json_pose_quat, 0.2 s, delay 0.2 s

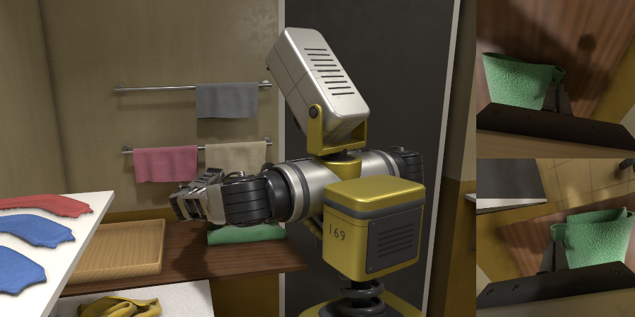R 551 -111 32, 18 -6 -98, -94 29 -19, 3. L 603 82 33, 18 -6 -98, 94 -29 19, 4. Base. Camera -528 501 571, 89 -41 -23, -42 -91 -3
{"right": {"position": [0.551, -0.111, 0.032], "rotation": [0.055, -0.591, 0.801, -0.077], "gripper": 0.003}, "left": {"position": [0.603, 0.082, 0.033], "rotation": [0.079, 0.800, 0.592, 0.056], "gripper": 0.004}, "base": [0.000, 0.000, 0.000]}

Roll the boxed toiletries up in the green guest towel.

{"right": {"position": [0.554, -0.112, 0.030], "rotation": [0.059, -0.591, 0.801, -0.079], "gripper": 0.020}, "left": {"position": [0.605, 0.082, 0.031], "rotation": [0.079, 0.800, 0.592, 0.057], "gripper": 0.020}}
